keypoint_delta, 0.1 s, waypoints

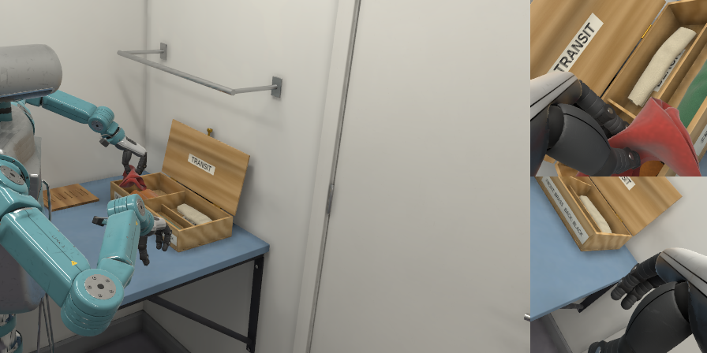R -221 723 1274, 7 99 16, 38 -17 91, 52, tips 15 13 124, 21 80 125, 4 80 125. L -379 724 1797, 2 100 1, -94 2 -35, 3, tips 13 -30 125, 23 -47 125, 3 -48 126. Base. Camera 1675, 3 36 93, 100 -9 0

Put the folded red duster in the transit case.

R499500501499501495502500503t500500500i500500500m500499500 L504499525504500501494500501t503482495i497508497m502506497 B500500500
